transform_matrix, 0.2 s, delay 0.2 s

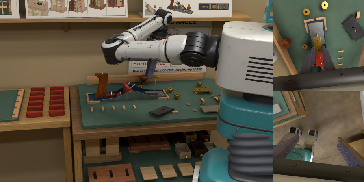R 270 -200 302, 0 0 -100, 0 -100 0, 128. L 367 453 127, -8 16 -98, -89 -46 0, 21. Base. Camera -977 162 682, 88 23 -42, 27 -96 4
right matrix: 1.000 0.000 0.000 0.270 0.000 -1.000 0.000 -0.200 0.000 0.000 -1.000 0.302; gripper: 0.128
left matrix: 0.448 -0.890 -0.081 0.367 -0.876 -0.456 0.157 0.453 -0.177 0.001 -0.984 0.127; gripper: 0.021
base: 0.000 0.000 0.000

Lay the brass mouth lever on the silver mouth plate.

right matrix: 1.000 0.000 0.000 0.269 0.000 -1.000 0.000 -0.200 0.000 0.000 -1.000 0.302
left matrix: 0.447 -0.890 -0.090 0.367 -0.876 -0.456 0.159 0.453 -0.183 0.007 -0.983 0.121; gripper: 0.000
